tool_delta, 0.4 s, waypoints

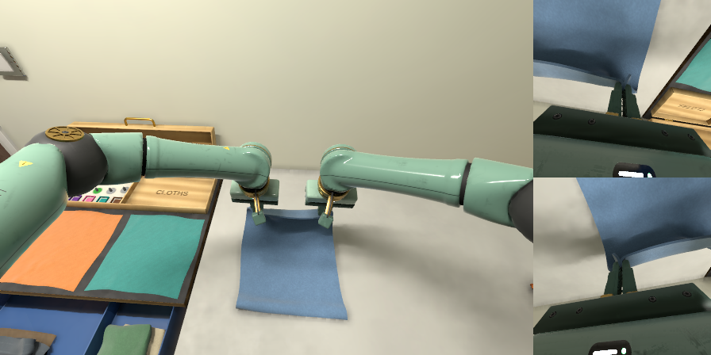R 150 522 430, 3 96 27, -100 1 9, 4. L -24 527 444, 3 96 27, -100 0 9, 4. Base. Head 9 43. Camera 1467, 0 68 73, 100 0 0

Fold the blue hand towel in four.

R493499502500497500499 L493500502500497500499 B500500500
